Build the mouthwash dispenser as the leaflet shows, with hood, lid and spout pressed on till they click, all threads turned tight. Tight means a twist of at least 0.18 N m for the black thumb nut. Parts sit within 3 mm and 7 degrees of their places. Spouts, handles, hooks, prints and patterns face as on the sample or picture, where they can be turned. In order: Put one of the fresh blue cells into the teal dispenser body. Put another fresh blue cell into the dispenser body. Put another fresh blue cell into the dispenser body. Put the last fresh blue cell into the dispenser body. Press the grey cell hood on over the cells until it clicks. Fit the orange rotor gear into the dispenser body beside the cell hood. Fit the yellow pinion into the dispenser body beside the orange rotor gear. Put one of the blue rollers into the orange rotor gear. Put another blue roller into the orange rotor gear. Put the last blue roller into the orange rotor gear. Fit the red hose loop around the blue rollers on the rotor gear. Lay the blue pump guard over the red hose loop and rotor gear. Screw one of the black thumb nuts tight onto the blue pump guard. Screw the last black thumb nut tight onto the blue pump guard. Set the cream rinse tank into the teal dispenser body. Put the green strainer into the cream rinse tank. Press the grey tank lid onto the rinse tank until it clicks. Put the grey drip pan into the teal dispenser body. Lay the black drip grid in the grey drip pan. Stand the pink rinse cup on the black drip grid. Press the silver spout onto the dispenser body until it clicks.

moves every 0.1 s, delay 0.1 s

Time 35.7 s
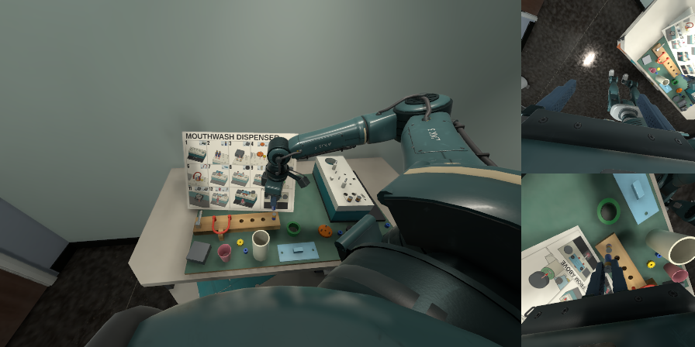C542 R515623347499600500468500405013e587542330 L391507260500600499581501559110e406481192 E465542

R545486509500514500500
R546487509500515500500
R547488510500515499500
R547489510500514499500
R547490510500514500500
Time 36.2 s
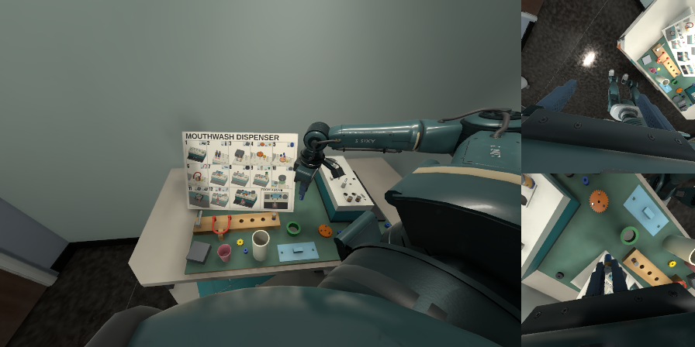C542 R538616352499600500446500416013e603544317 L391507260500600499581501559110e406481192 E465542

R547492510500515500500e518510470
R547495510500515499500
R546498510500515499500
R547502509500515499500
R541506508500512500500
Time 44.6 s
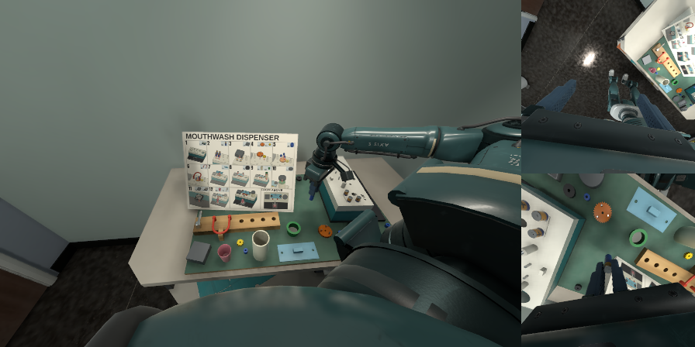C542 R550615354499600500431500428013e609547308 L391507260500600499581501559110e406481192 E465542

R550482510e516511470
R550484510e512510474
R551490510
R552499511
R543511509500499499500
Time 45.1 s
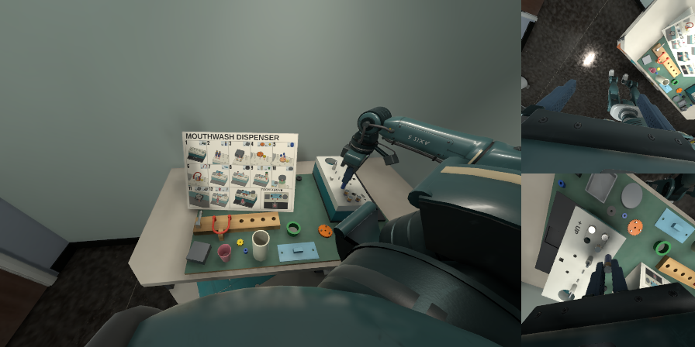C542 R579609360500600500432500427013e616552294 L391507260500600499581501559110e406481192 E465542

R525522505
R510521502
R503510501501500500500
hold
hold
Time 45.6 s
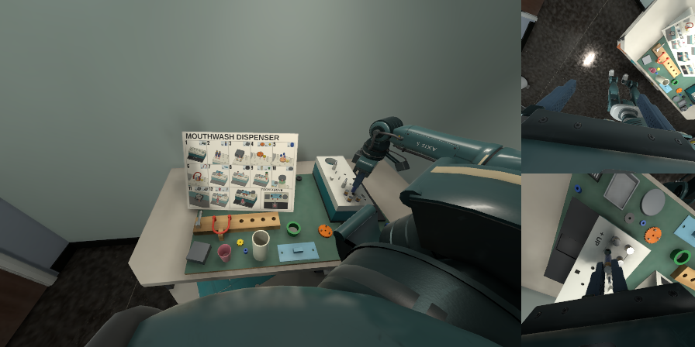C542 R586616361500600501432500427013e617551293 L391507260500600499581501559110e406481192 E465542

R499500500
hold
hold
R499500500
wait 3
R502504498e501504496
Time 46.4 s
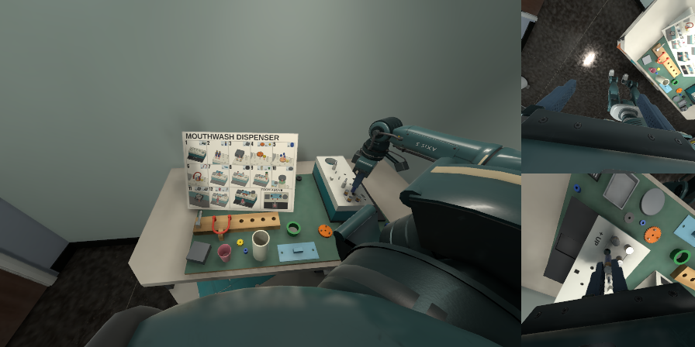C542 R585616361500600500432500427013e616551293 L391507260500600499581501559110e406481192 E465542

R504507496
R503506497
R502504499
R501502499
R501502498
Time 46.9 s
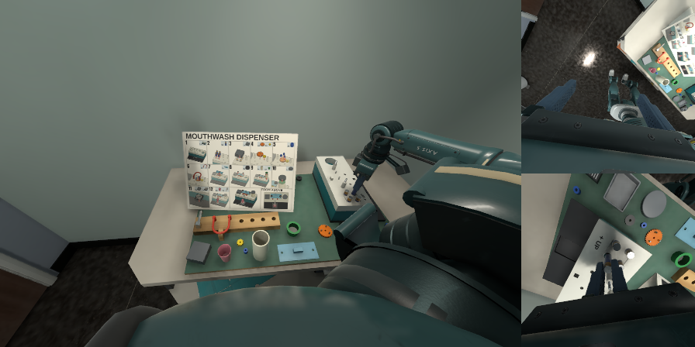C542 R586618360500600501432500426013e617552292 L391507260500600499581501559110e406481192 E465542

R502502499
R503503500
R502504500
R501505500
hold
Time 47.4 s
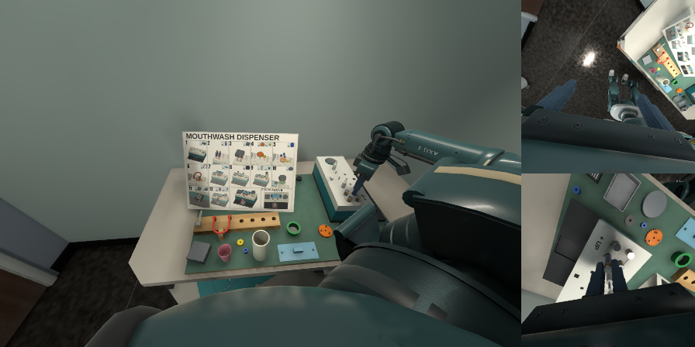C542 R587618360499600501432500426013e617552292 L391507260500600499581501559110e406481192 E465542

hold
R498499502
R496494504
R497493504
hold
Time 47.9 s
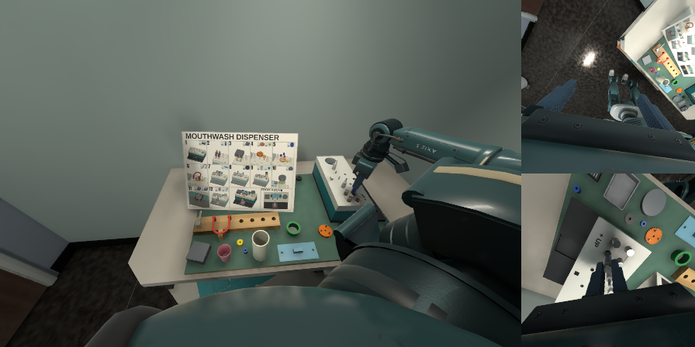C542 R585617361500600500432500426013e616552292 L391507260500600499581501559110e406481192 E465542

hold
hold
hold
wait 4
R503503498
R504505496
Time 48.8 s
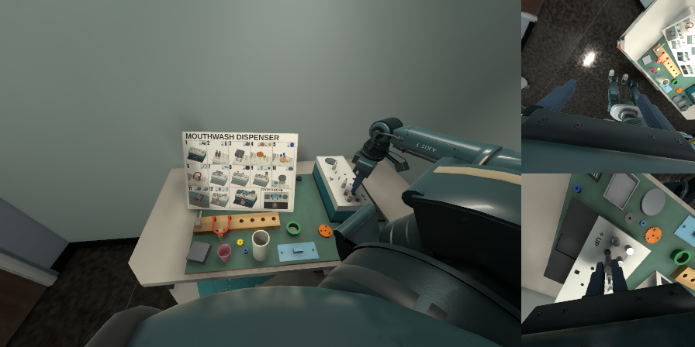C542 R586616361500600501432500426013e616552293 L391507260500600499581501559110e406481192 E465542

R503505497
R501504499
R500503499
R500501498
R502501499
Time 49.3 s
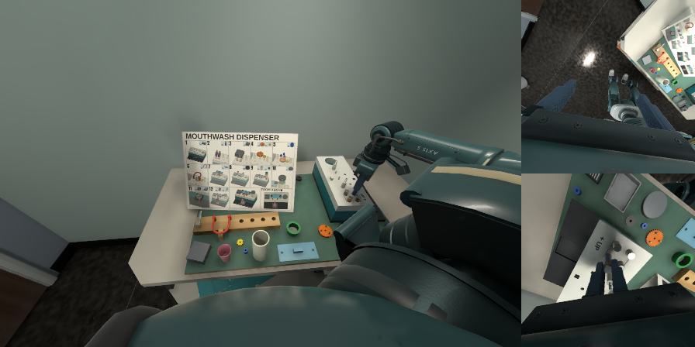C542 R587619360500600501432500427013e617552291 L391507260500600499581501559110e406481192 E465542

R503501501
R501502501
R500503501
R499502500
hold
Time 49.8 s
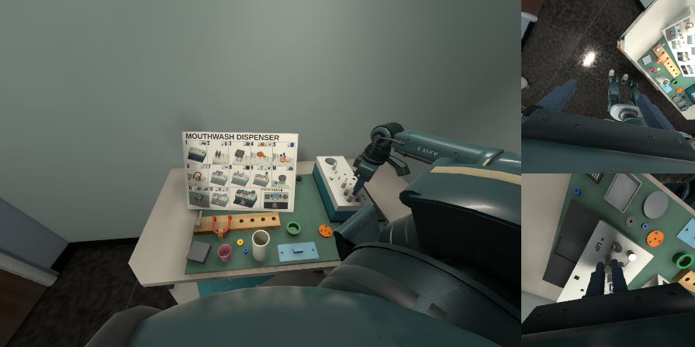C542 R587620360500600500432500427013e617552292 L391507260500600499581501559110e406481192 E465542

hold
hold
R500506500e500503499
R500513500e499503502
R501516500
R500514500
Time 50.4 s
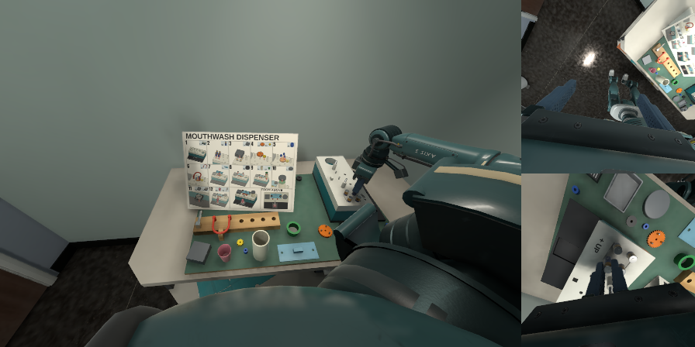C542 R587623360500600500432500427013e617552292 L391507260500600499581501559110e406481192 E465542

R500508500
hold
hold
R500501500500500500510
R500501500500500500509
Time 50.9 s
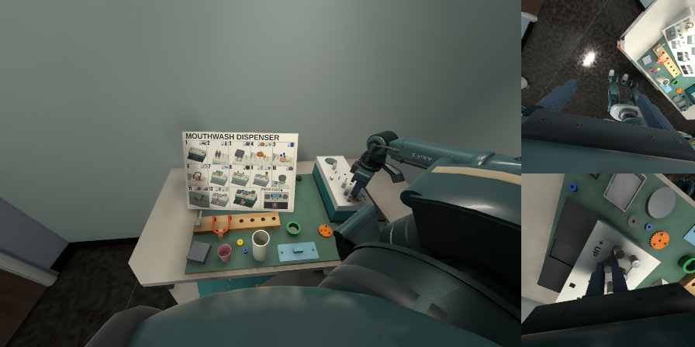C542 R587626360500600501432500427014e616552293 L391507260500600499581501559110e406481192 E465542

hold
hold
R499492500
R498479499
R486477495500498500500
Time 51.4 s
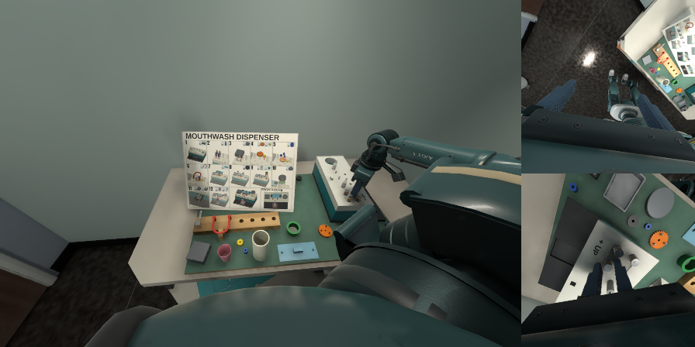C542 R587624360500600501432500427022e617552293 L391507260500600499581501559110e406481192 E465542

R467486489500496500500e499501502
R453494486500495500500e497499509
R449496484500494500500e495497514
R449498483499494500500e493496519
R449499484499494501500
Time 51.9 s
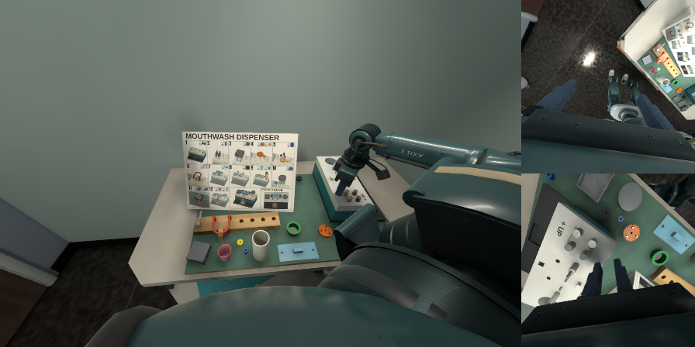C542 R563618352500600501440501420022e615551298 L391507260500600499581501559110e406481192 E465542

R449500484500494501500
R449500484500494500500
R450501484500495500500
R449502484499495501500
R449502484499494501500
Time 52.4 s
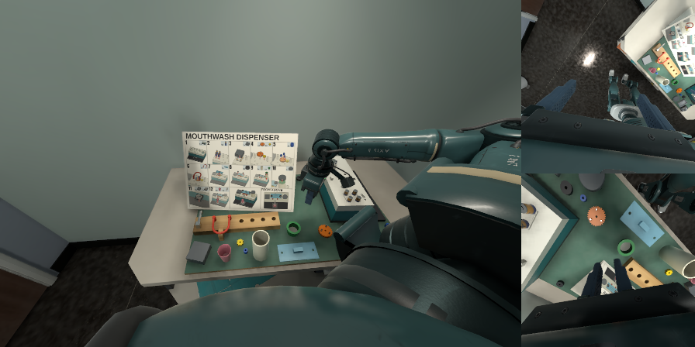C542 R534618342500600500449500414022e603544316 L391507260500600499581501559110e406481192 E465542

R450502484500494500500e461485538
R450502484500494500500
R449502484500494501500
R449504484500494501500
R450504485500494501500
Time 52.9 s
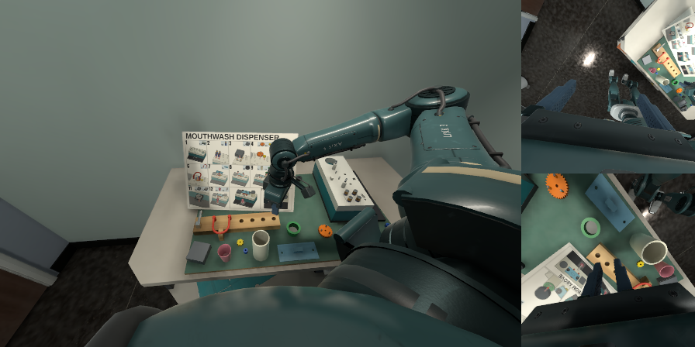C542 R506620332500600500459500409022e577538336 L391507260500600499581501559110e406481192 E465542

R449505484500494500500
R450506484500494500500e442498516
R450507484500494501500e442500510
R450508485500494501500
R449509485500494500500
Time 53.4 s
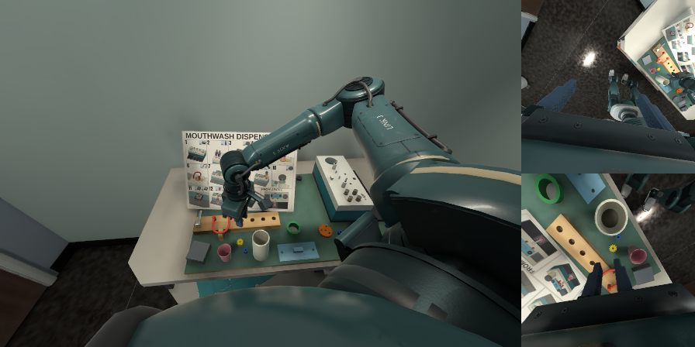C542 R481622324500600500469500405022e551537343 L391506260500600499581501559110e406480192 E465542

R450510485500495500500
R451511484500495501500
R451511484500494501500
R457512487500494500500
R468515491500496500500e467509488
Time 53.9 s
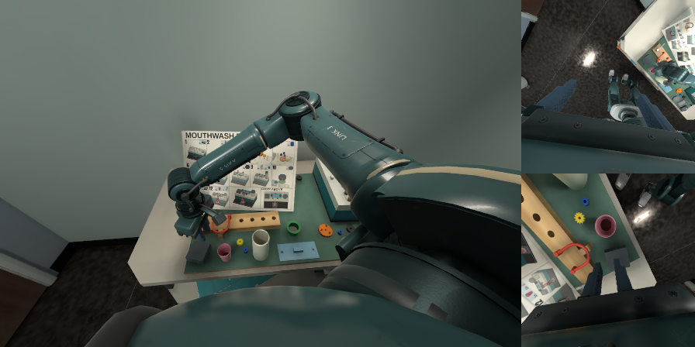C542 R452629313501600500480500402022e517545338 L391506260500600499581501559110e407480192 E465542

R481513495500498501500e481507492
R493506498
hold
hold
hold
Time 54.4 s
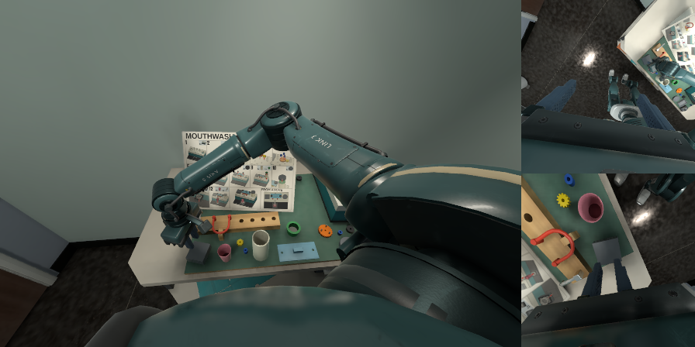C542 R447633312500600500482499402022e512547336 L391507260500600499581501559110e406481192 E465542

R500507500500500500540
R500513500500500500540
R500516500500500500540
R500515501
R500515500
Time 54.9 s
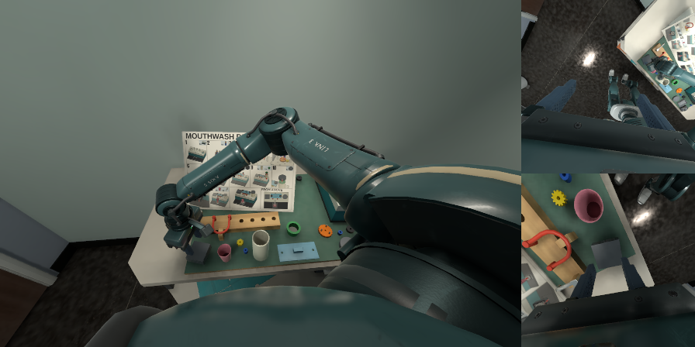C542 R447638312500600499482499402051e511550335 L391507260500600499581501559110e406481192 E465542

R500515500
R500516500
R500515500
R500515500
R500515500
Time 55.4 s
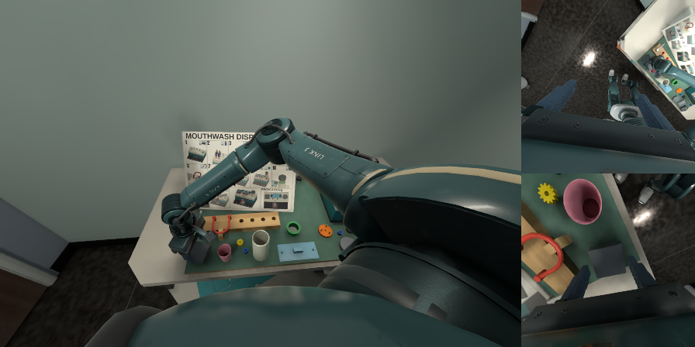C542 R447647312500600499482499402068e510556334 L391507260500600499581501559110e406481192 E465542

R500514500
R501513500
R500508501
hold
hold
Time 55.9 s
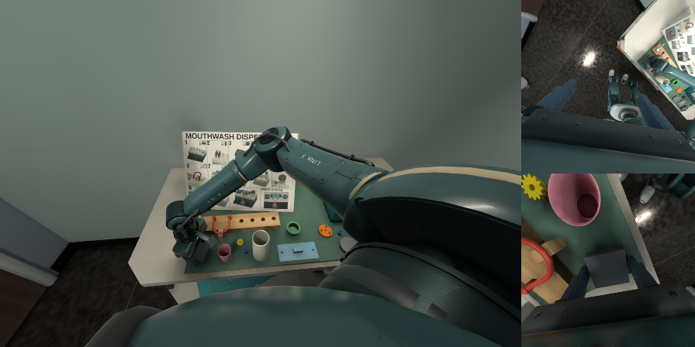C542 R447653312500600499482499402068e509560332 L391507260500600499581501559110e406481192 E465542

hold
R500500500501500500460
R500500500500500500460
R500500500500500500460
R500500500500500500490
R501493500500500500490
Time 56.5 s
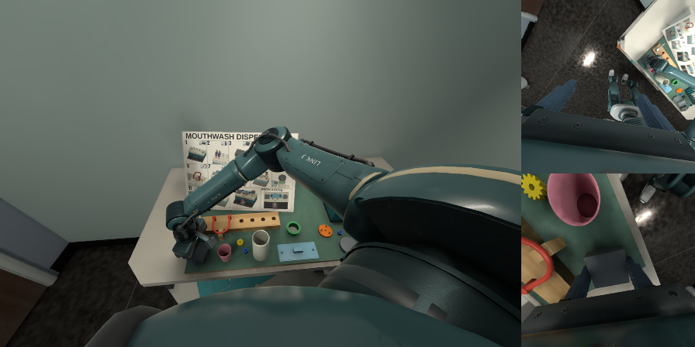C542 R447653312500600500482500402060e509560332 L391507260500600499581501559110e406481192 E465542

R503480500500501500490
R508468502500502500500
R515460505500504500500
R525460508500507500500
R535468510499510499500e537475514
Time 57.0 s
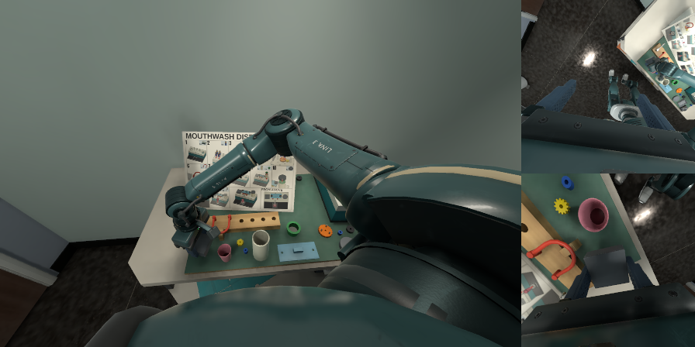C542 R452638314499600500477500403060e514552336 L391507260500600499581501559110e406481192 E465542

R541474512499512499500e541477512
R544477513500513500500
R545478512500513500500
R544478512500512499500
R545480514500512499500
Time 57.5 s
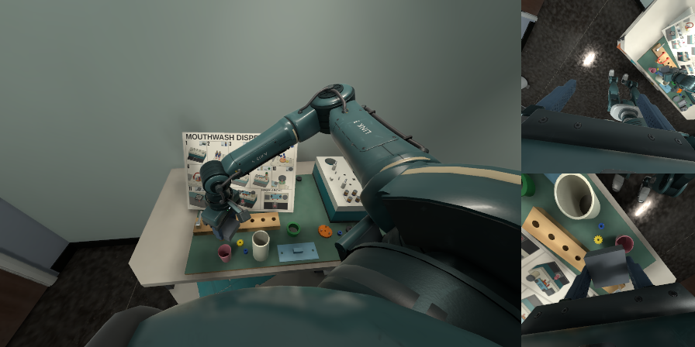C542 R477623322499600500454500411060e544539343 L391508260500600499581501559110e406481192 E465542

R546485514500513499500
R548491514499514500500
R548495514499514500500e553497485
R549496515500514499500e551499481
R548496514500513499500e552505476
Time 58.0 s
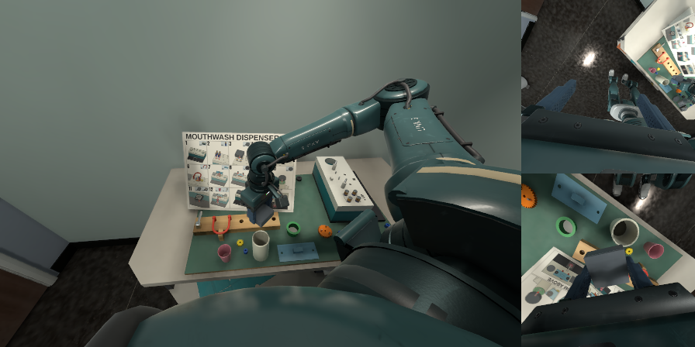C542 R504618330499600500432499427060e575538336 L391508260500600499581501559110e406481192 E465542

R548497514500513499500
R549497514500514500500
R548497515500514500500
R549498515500514499500
R549499515500514499500
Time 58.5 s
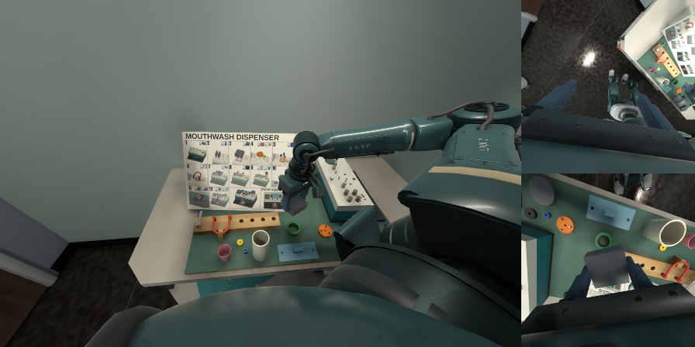C542 R528616338499600500417499445060e597542322 L391507260500600499581501559110e406481192 E465542

R549499515500514499500
R549499515500514499500e523515463
R549500515501514500500
R549501515501513500500
R549500515500513499500
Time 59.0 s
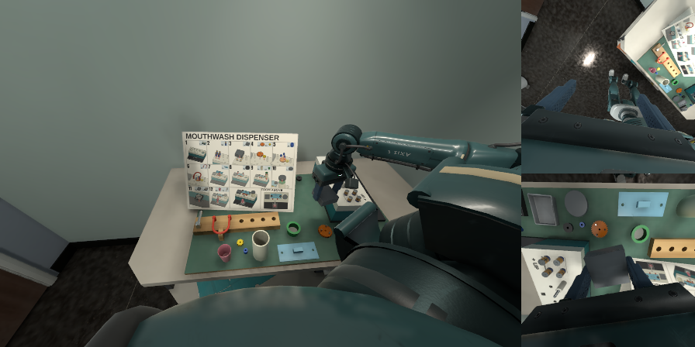C542 R558616348499600501404499472060e614551298 L391507260500600499581501559110e406481192 E465542

R549500515500514499500e507508479
R548501514500514499500e506508481
R542504512500512499500e504504487
R529507509500508500500e502502493
R517507506500505500500
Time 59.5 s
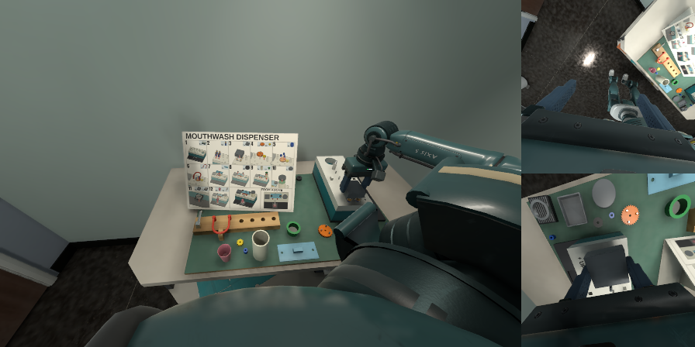C542 R580616355500600500400500493060e617554290 L391507260500600499581501559110e406481192 E465542

R507504503
hold
hold
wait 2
R499503500
R499505500
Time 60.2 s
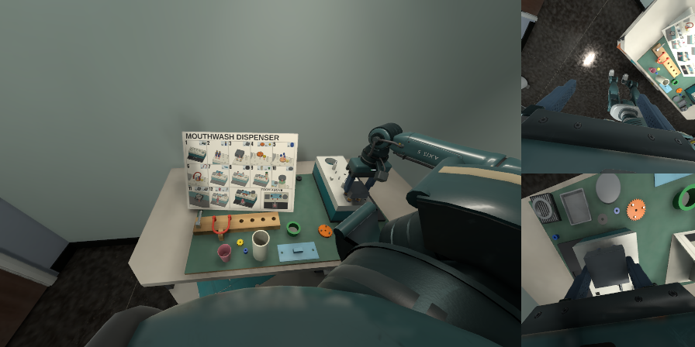C542 R583618356500600500400500496060e617554289 L391507260500600499581501559110e406481192 E465542

R500506500
R500508500
R500512500
R500514500
R500509500
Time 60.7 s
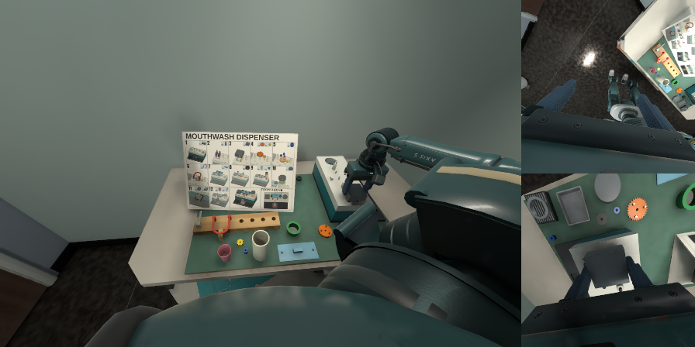C542 R583623356500600500400500496060e617553290 L391507260500600499581501559110e406481192 E465542

hold
R500500500
hold
R500501500
R500506500
R500512500
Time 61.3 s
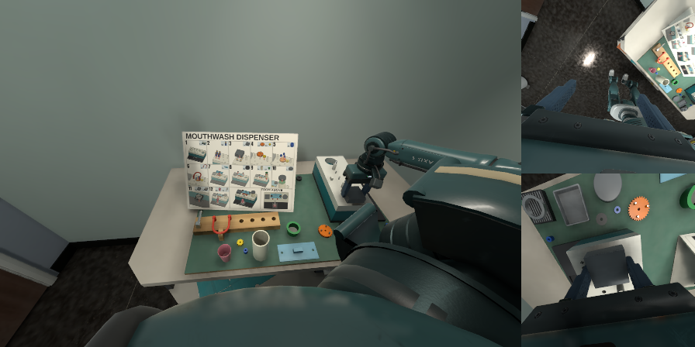C542 R583625356500600500400500496060e617553291 L391507260500600499581501559110e406481192 E465542

R500516500e498502505
R500521500e498502505
R501522500e499502502
hold
hold
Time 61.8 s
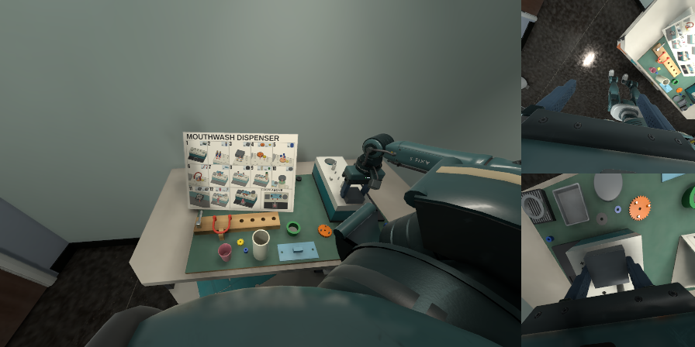C542 R583626358500600501400500496060e617554293 L391508261500600500581500559110e407481193 E465542

hold
R500513500
R500506500
R500501500
R500498500
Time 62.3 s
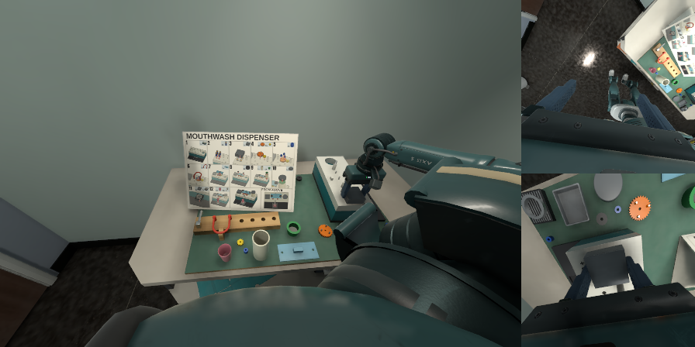C542 R583626356500600500400500496060e617553291 L391507260500600499581501559110e406481192 E465542

hold
R499498501499500500500
hold
hold
R500498500499500500510
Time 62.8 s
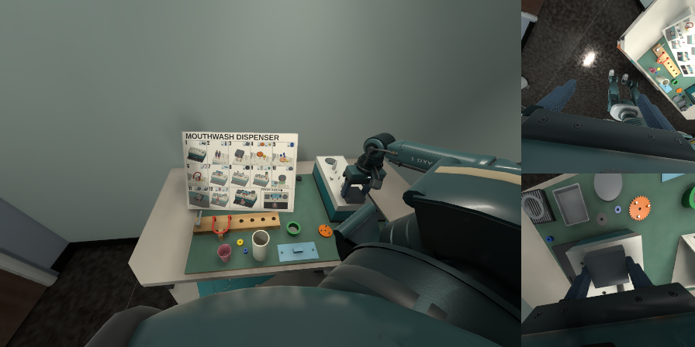C542 R583626356500600500400500496060e617553291 L391507260500600499581501559110e406481192 E465542

R500498500499500500508
R500498500
hold
R500498500
R499487499
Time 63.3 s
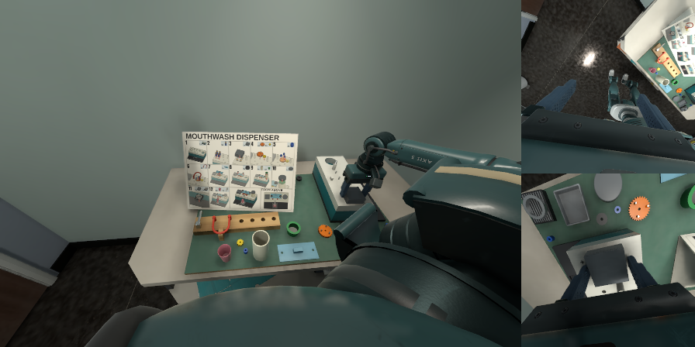C542 R583625356500600500400500496068e617553291 L391507260500600499581501559110e406481192 E465542

R496476496e502503493
R482479485500498500500e502506491
R467489473500496500500
R460496467500495500500
R460503467500495500500e501500498
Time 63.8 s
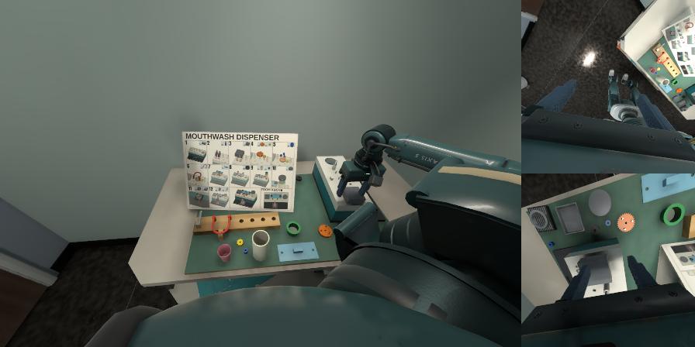C542 R571616346500600500400500491068e618554287 L391507260500600499581501559110e406481192 E465542

R469521474500496501500
R478537482500497501500
R488540489e496484519
R494534494e495483520
R498520497e496490513
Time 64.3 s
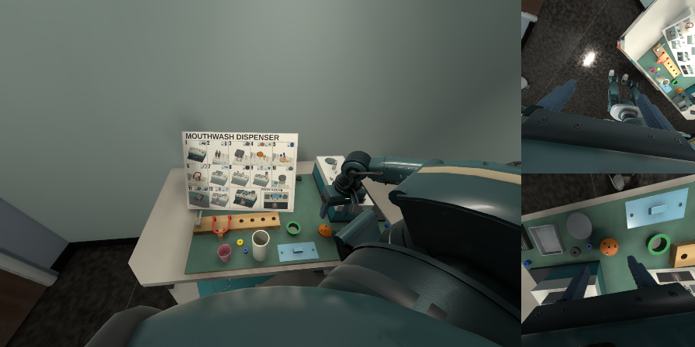C542 R561631337500600500401500486068e617550292 L391507260500600499581501559110e406481192 E465542

Re498498504
hold
hold
R500510500500499500488
R500521500e494493516
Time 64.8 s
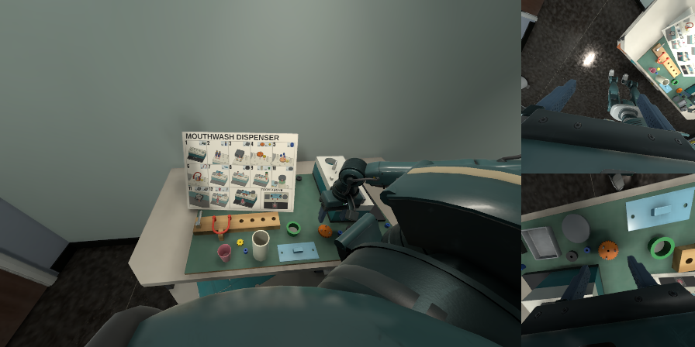C542 R560636336500600500401500486062e615548297 L391507260500600499581501559110e406481192 E465542

R499525500e491490522
R499525500e489495522
R500526500e489499520
R501526500e489501520
R500521501
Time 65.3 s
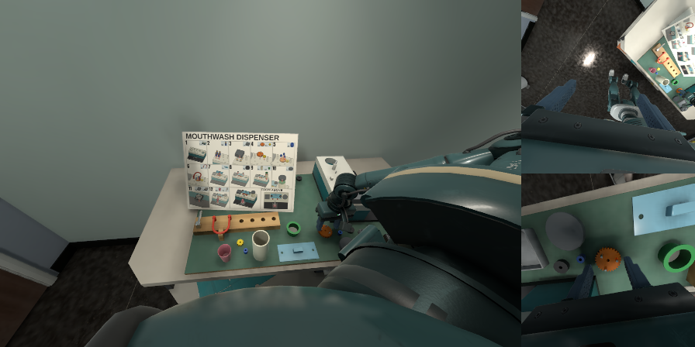C542 R560651336500600500401500485056e609546308 L391507260500600499581501559110e406481192 E465542

R500515500
R500508500
hold
hold
hold
R500500500500500500460
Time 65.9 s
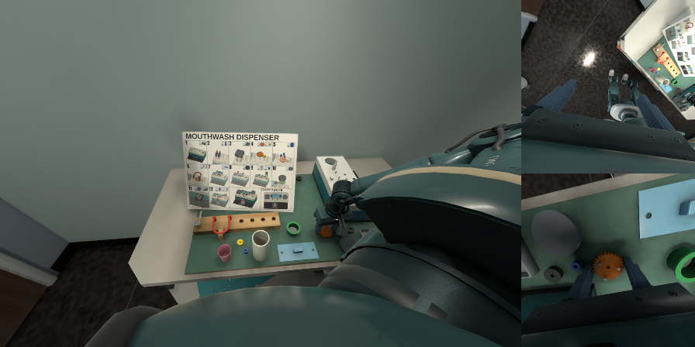C542 R560655336500600500401500485056e607546311 L391507260500600499581501559110e406481192 E465542

R500500500500500500460
R500500500500500500460
R500500500500500500490
R500492500500500500490
R500479500500500500490
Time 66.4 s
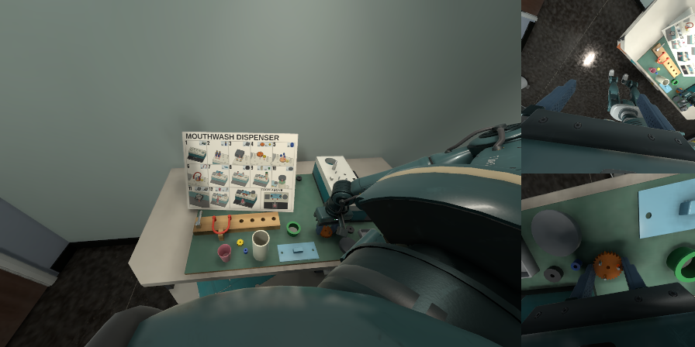C542 R560655336500600500401500485047e607546311 L391507260500600499581501559110e406481192 E465542

R500466500
R499456500
R500450500
R500448501500499500500
R502456504500494500500
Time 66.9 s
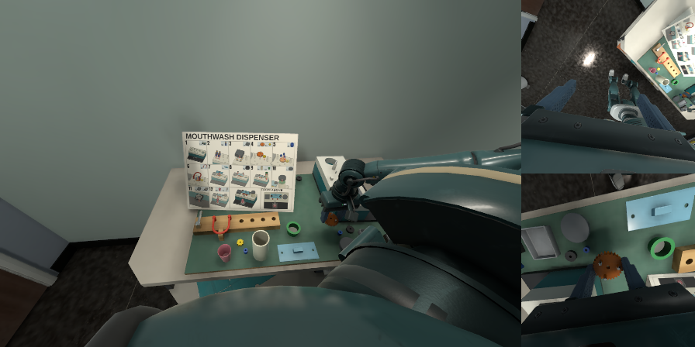C542 R560632336500600501401500485047e614544299 L391507260500600499581501559110e406481192 E465542

R504471510499488500500
R505481514499483500500
R506484515500482500500
R506485514501482500500
R506487513500482499500
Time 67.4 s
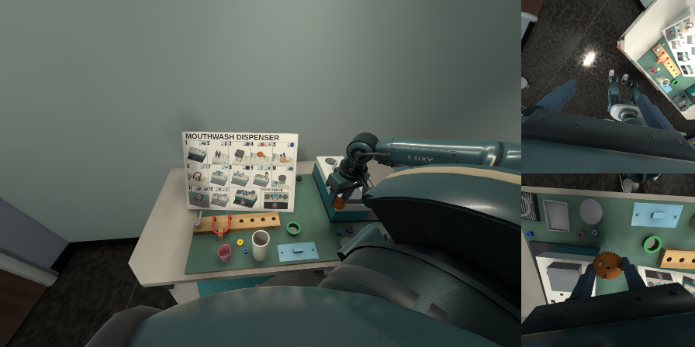C542 R562618342499600500409500459047e617543293 L391507260500600499581501559110e406481192 E465542

R506489514500482499500
R506491514500482500500
R506493514500482500500
R506494514500482500500
R507494514500482500500
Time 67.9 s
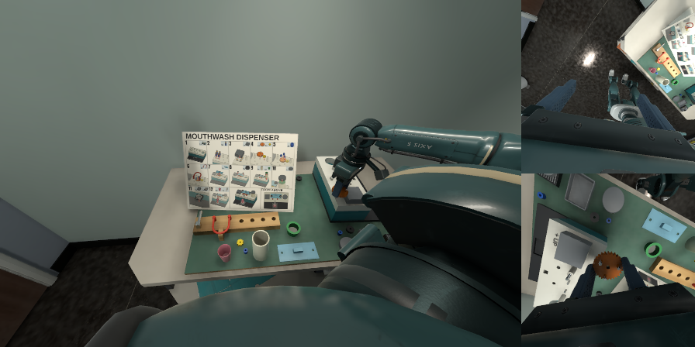C542 R565612350500600500428500431047e616542295 L391507260500600499581501559110e406481192 E465542

R507494514500482500500
R506494513500482500500
R506495513500482500500
R506497514501482500500
R506499514501482500500
